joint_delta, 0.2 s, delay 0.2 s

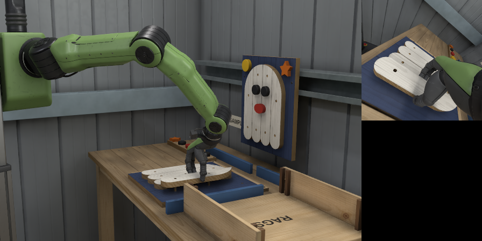R joints -60 112 74 54 50, 383 -483 60, 1 0 -100, 33 94 0, 49, tips 15 14 124, 23 78 125, 7 78 125, -10 43 56. Torso joints 733. Base. Camera -589 -1372 486, 70 69 -19, 70 -71 0

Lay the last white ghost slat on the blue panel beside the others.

R501499500502500485t501510499i500495500m500496499r500500500 T489 B500500500
